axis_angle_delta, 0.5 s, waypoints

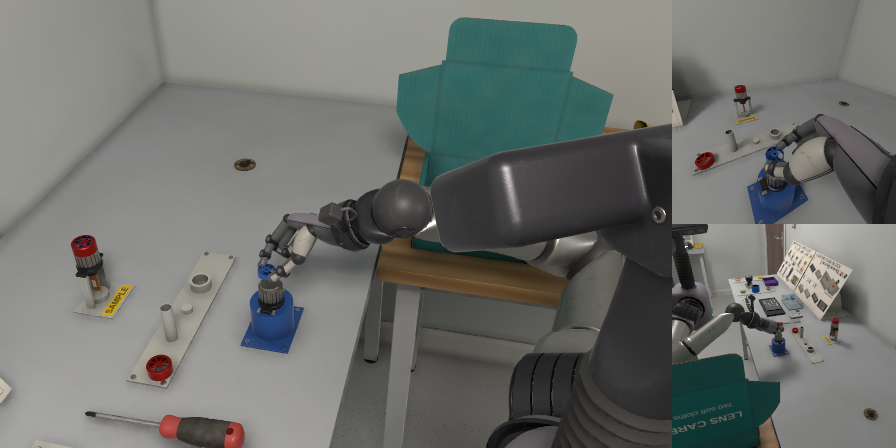R 464 -234 109, 41 60 -69, 82 -57 0, 11, tips 13 23 105, 13 55 106, 6 37 56, -8 35 50. Base. Camera 103 297 658, 36 -72 -60, -89 -45 1

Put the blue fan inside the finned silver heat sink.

position: -0.3 -0.1 -0.5; rotation: -0.23 0.11 0.97 2.1; gripper: 0.0; thumb: 0.1 0.6 -0.1; index: 0.1 -0.5 -0.2; middle: 0.0 0.0 0.0; ring: 0.0 0.0 0.0
base: 0.0 0.0 0.0
